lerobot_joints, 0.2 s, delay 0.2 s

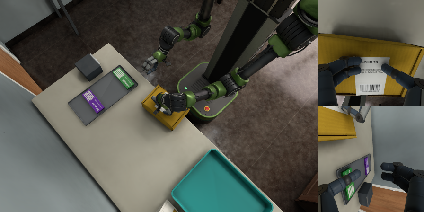R joints -4 -7 135 1 -97 -2, 554 -186 968, 94 9 -32, 31 3 95, 40, tips 0 -29 130, 12 28 130, -12 28 130. L joints -16 25 91 37 -93 124, 601 2 873, 4 -4 -100, 16 -99 4, 39, tips 0 30 130, 12 -27 130, -12 -27 130. Torso joints 558. Base. Camera 865 247 1943, -23 -23 -94, -74 67 2
{"right_j1.pos": -3.5, "right_j2.pos": -6.9, "right_j3.pos": 135.4, "right_j4.pos": 1.1, "right_j5.pos": -96.8, "right_j6.pos": -1.5, "right_grip.pos": 32, "right_thumb_x.pos": 0.0, "right_thumb_y.pos": -29.5, "right_thumb_z.pos": 129.6, "right_index_x.pos": 11.5, "right_index_y.pos": 27.7, "right_index_z.pos": 130.3, "right_middle_x.pos": -11.5, "right_middle_y.pos": 27.6, "right_middle_z.pos": 130.5, "left_j1.pos": -15.7, "left_j2.pos": 25.3, "left_j3.pos": 90.8, "left_j4.pos": 37.0, "left_j5.pos": -92.5, "left_j6.pos": 124.1, "left_grip.pos": 31, "left_thumb_x.pos": 0.0, "left_thumb_y.pos": 29.5, "left_thumb_z.pos": 129.5, "left_index_x.pos": 11.5, "left_index_y.pos": -27.1, "left_index_z.pos": 129.8, "left_middle_x.pos": -11.5, "left_middle_y.pos": -27.0, "left_middle_z.pos": 129.7, "t1.pos": 557.6, "forward.pos": 0.0, "left.pos": 0.0, "turn_left.pos": 0.0}

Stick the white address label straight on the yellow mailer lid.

{"right_j1.pos": -3.5, "right_j2.pos": -6.8, "right_j3.pos": 135.3, "right_j4.pos": 1.0, "right_j5.pos": -96.9, "right_j6.pos": -1.5, "right_grip.pos": 32, "right_thumb_x.pos": 0.0, "right_thumb_y.pos": -29.3, "right_thumb_z.pos": 129.5, "right_index_x.pos": 11.5, "right_index_y.pos": 28.4, "right_index_z.pos": 130.3, "right_middle_x.pos": -11.5, "right_middle_y.pos": 27.7, "right_middle_z.pos": 130.4, "left_j1.pos": -14.7, "left_j2.pos": 26.2, "left_j3.pos": 88.9, "left_j4.pos": 38.1, "left_j5.pos": -93.4, "left_j6.pos": 121.4, "left_grip.pos": 33, "left_thumb_x.pos": 0.0, "left_thumb_y.pos": 30.2, "left_thumb_z.pos": 129.9, "left_index_x.pos": 11.5, "left_index_y.pos": -29.1, "left_index_z.pos": 131.8, "left_middle_x.pos": -11.5, "left_middle_y.pos": -29.0, "left_middle_z.pos": 131.7, "t1.pos": 557.3, "forward.pos": 0.0, "left.pos": 0.1, "turn_left.pos": 0.0}
